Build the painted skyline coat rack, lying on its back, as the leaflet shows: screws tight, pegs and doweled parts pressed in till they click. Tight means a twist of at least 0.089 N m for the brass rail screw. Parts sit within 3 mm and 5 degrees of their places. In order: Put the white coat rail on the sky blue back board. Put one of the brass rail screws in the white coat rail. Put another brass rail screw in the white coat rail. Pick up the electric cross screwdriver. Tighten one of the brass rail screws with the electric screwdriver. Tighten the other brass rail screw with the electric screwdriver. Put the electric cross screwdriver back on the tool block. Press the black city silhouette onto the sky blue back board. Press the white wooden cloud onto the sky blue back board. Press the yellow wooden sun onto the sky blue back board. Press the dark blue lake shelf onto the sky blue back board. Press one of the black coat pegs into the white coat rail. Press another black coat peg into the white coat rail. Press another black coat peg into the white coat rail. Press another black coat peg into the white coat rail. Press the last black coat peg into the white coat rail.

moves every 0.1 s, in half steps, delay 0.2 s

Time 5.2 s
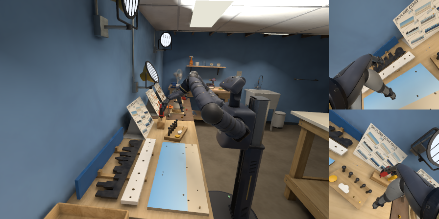C516 R535580616500600500401500513096t515488623i521606624m504606625r487607622l472604602e602571669 L516578511500600500599500487096t515512623i521394624m504394625r487393622l472396602e555559434

hold
R500498500 L500498500
R500492500e500492500 L500492500e500492500
R500486500e500484500 L500486500e500484500
R502478500e500478500 L502478500e500478500
R502472500e500472500 L502472500e500472500
R500464500e500464500 L500464500e500464500
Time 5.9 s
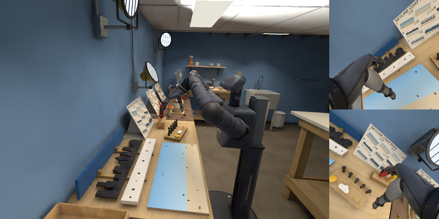C516 R535578616500600500401500513096t515488623i521606624m504606625r487607622l472604602e602568669 L516576511500600500599500487096t515512623i521394624m504394625r487393622l472396602e555556434

R500458500e500458500 L500458500e500460500
R500452500e498456498 L500452500e500456502
R500450500e496456498 L500450500e500456502
R500452500e498456498 L500452500e500456502
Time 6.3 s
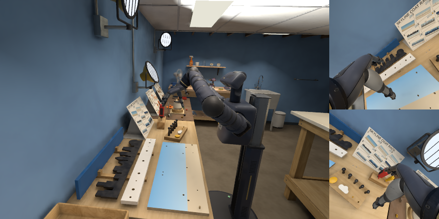C516 R535569616500600500401500513096t515488623i521606624m504606625r487607622l472604602e602559669 L516567511500600500599500487096t515512623i521394624m504394625r487393622l472396602e555548434

R500458498e500458500 L500458500e500458500
R500458498e500458500 L500458500e500458500
R500458500e500458500 L500458500e500458500
R500460500e502460500 L500460500e500460498
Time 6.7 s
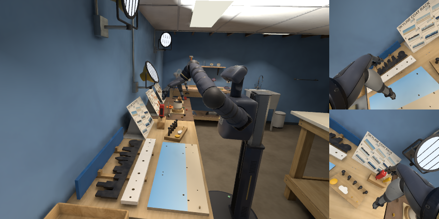C516 R535559616500600500401500513096t515488623i521606624m504606625r487607622l472604602e602550669 L516557511500600500599500487096t515512623i521394624m504394625r487393622l472396602e555538434

R500460500e500460500 L500460500e500460500
R500460500e500460500 L500462498e500460498
R500458500e500458500 L502458498e500458498
R502456500e500458500 L500456500e500458500
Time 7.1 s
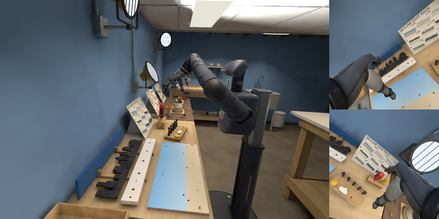C516 R535550616500600500401500513096t515488623i521606624m504606625r487607622l472604602e602541669 L516548511500600500599500487096t515512623i521394624m504394625r487393622l472396602e555529434

R502458500e500460500 L500458500e500458502
R500462500e500460500 L500460500e500460500
R500462500e500460500 L500462500e500460500
R500458500e500458500 L500458500e500460500
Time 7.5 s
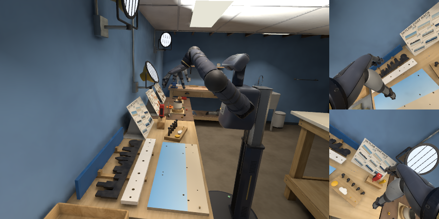C516 R535541616500600500401500513096t515488623i521606624m504606625r487607622l472604602e602532669 L516539511500600500599500487096t515512623i521394624m504394625r487393622l472396602e555520434

R500458500e500458500 L502458500e500460500
R500460500e500460500 L502460500e500460500
R500462500e500460500 L500462500e500460500
R500458500e500458500 L500458500e500458500
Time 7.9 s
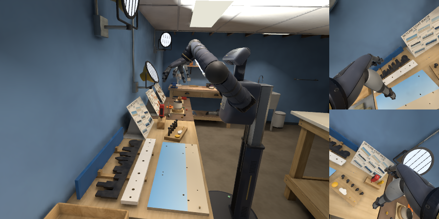C516 R535532616500600500401500513096t515488623i521606624m504606625r487607622l472604602e602523669 L516530511500600500599500487096t515512623i521394624m504394625r487393622l472396602e555511434

R500456500e500456500 L500456500e500458500
R500458500e500458500 L500458500e500458500
R502458498e500460500 L500460500e500458500
R502458500e500460500 L500458500e500458500
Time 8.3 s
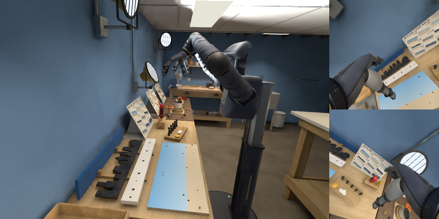C516 R535524616500600500401500513096t515488623i521606624m504606625r487607622l472604602e602516669 L516522511500600500599500487096t515512623i521394624m504394625r487393622l472396602e555504434

R500458500e500458500 L500458500e500460500
R500460500e500460500 L500460500e500460500
R500462500e500460500 L500462500e500460500
R500460500e500460500 L502460500e500460500
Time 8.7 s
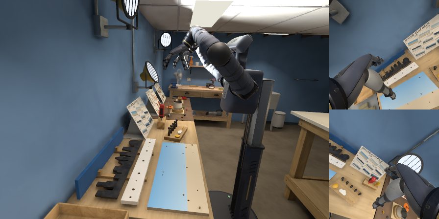C516 R535514616500600500401500513096t515488623i521606624m504606625r487607622l472604602e602505669 L516512511500600500599500487096t515512623i521394624m504394625r487393622l472396602e555493434

R500458500e500460500 L502458498e500460500
R500460500e500460500 L500460498e500460500
R500462500e500460500 L500462500e500460500
R500462498e500460500 L500462500e500460500
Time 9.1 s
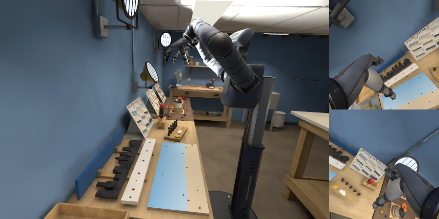C516 R535506616500600500401500513096t515488623i521606624m504606625r487607622l472604602e602498669 L516504511500600500599500487096t515512623i521394624m504394625r487393622l472396602e555486434

R500462500e500460500 L500462500e500460500
R500464500e502462502 L500464500e500462498
R502472500e504466502 L500472500e500464498
R502478500e502474502 L500480500e500474498
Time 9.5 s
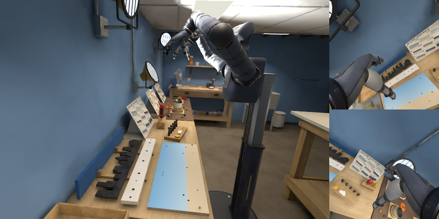C516 R535497616500600500401500513096t515488623i521606624m504606625r487607622l472604602e602487669 L516495511500600500599500487096t515512623i521394624m504394625r487393622l472396602e555476434

R500486500e500486500 L500486500e498486498
L500492500
hold
R500498500
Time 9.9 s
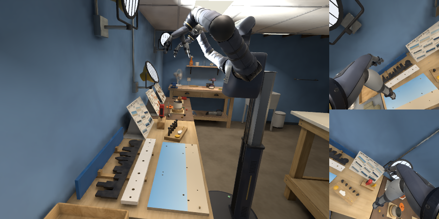C516 R535493616500600500401500513096t515488623i521606624m504606625r487607622l472604602e602484669 L516491511500600500599500487096t515512623i521394624m504394625r487393622l472396602e555472434

hold
hold
hold
B500500503
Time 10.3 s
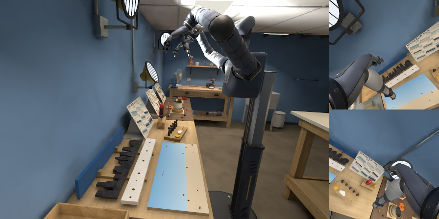C516 R535493616500600500401500513096t515488623i521606624m504606625r487607622l472604602e602484669 L516491511500600500599500487096t515512623i521394624m504394625r487393622l472396602e555472434

B500500509
B500500517
B500500524
L500500496 B500500531
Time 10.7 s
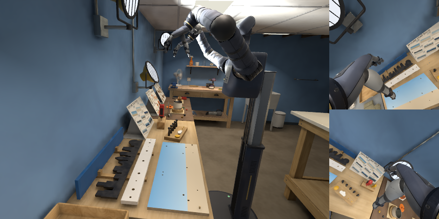C516 R533493614500600500401500510096t515488623i521606624m504606625r487607622l472604602e599484668 L517491509500600500599500490096t515512623i521394624m504394625r487393622l472396602e558472432

B500500539
R500500496 B500500545
B500500551
B500500557
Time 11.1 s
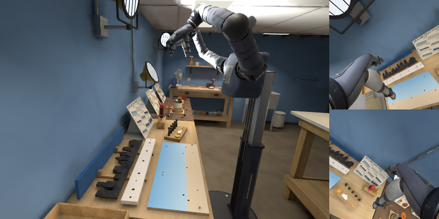C516 R525493602500600500400500499096t515488623i521606624m504606625r487607622l472604602e584484663 L521491495500600500600500501096t515512623i521394624m504394625r487393622l472396602e570472424

R500498498 L502500498 B500500562
L502500496 B500500567
R500498498 B500500571
B500500575
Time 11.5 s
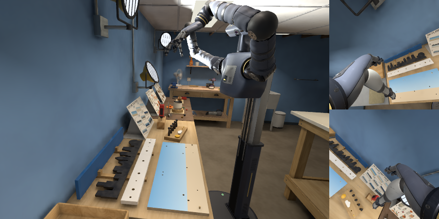C516 R515493580500600500402500480096t515488623i521606624m504606625r487607622l472604602e561484652 L530491475500600500598500520096t515512623i521394624m504394625r487393622l472396602e592472414

B500500578
B500500580
L502498500 B500500582
B500500583
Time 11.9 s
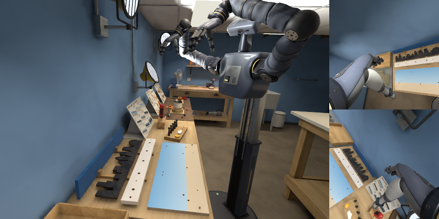C516 R508493551500600500409500458096t515488623i521606624m504606625r487607622l472604602e536484632 L548491452500600500591500542096t515512623i521394624m504394625r487393622l472396602e622472407

B500500584
B500500583
B500500583
R502500500 B500500581
